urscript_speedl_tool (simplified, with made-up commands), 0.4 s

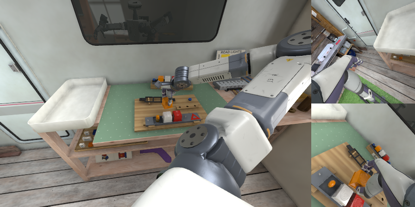R 67 421 551, 0 100 0, -29 0 96, 42, tips 15 18 124, 24 74 125, 7 75 125, -10 42 57, -21 41 51. L -493 295 210, 0 100 0, 86 0 -52, 96, tips 15 12 123, 21 -106 124, 4 -106 125, -13 -107 122, -28 -104 102. Base. Head -59 39. Camera 553, 0 63 78, 100 0 0

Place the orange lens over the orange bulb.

right: speedl(in_tool([0.123, -0.070, 0.038, 0.01, 0.02, 0.31]), a=5)
right: rq_move(184)
right: set_thumb([0.000, 0.000, 0.000])
right: set_index([0.000, 0.000, 0.000])
right: set_middle([0.000, 0.000, 0.000])
right: set_ring([0.000, 0.000, 0.000])
right: set_little([-0.001, 0.002, -0.002])
left: speedl(in_tool([0.000, 0.000, 0.000, 0.00, 0.00, 0.00]), a=5)
left: rq_move(0)
left: set_thumb([0.000, 0.000, 0.000])
left: set_index([0.000, 0.000, 0.000])
left: set_middle([0.000, 0.000, 0.000])
left: set_ring([0.000, 0.000, 0.000])
left: set_little([0.000, 0.000, 0.000])
set_base([0.000, 0.000, 0.000])
set_head([0.00, 0.00])
